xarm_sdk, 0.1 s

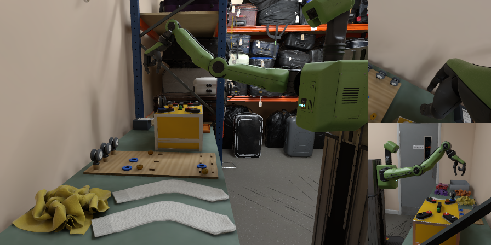R 692 -378 413, 0 0 -100, 96 -29 0, 17, tips 15 24 124, 16 70 126, 7 44 74, -10 40 66. Base. Camera 652 771 391, -10 -97 -20, -100 10 0
arm.set_servo_cartesian([692.4, -377.6, 413.2, 179.8, -0.3, 73.1])
arm.set_gripper_position(155)
arm.move_thumb(15.4, 24.3, 124.2)
arm.move_index(15.6, 69.6, 125.8)
arm.move_middle(6.6, 43.9, 73.5)
arm.move_ring(-10.0, 40.3, 66.2)
base.move(0.0, 0.0, 0.0)

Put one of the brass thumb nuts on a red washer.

arm.set_servo_cartesian([691.1, -378.9, 414.2, 179.8, -0.3, 73.1])
arm.move_thumb(15.2, 23.9, 124.2)
arm.move_index(15.8, 69.3, 125.8)
arm.move_middle(6.6, 44.0, 73.7)
arm.move_ring(-10.0, 40.2, 65.5)
base.move(0.0, 0.0, 3.5)
